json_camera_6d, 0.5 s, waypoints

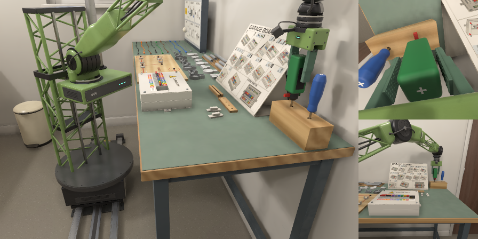R 347 -124 726, 1 90 44, -19 -43 88, 58. Base. Camera 377, 0 -90 -45
{"arm": {"position": [0.347, -0.124, 0.726], "rotation": [-0.982, 0.092, -0.166, -0.189, -0.435, 0.880], "gripper": 0.058}, "base": [0.000, 0.000, 0.000]}

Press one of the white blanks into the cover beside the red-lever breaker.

{"arm": {"position": [0.347, -0.171, 0.704], "rotation": [-0.982, 0.092, -0.166, -0.189, -0.434, 0.881], "gripper": 0.058}, "base": [0.000, 0.000, 0.000]}
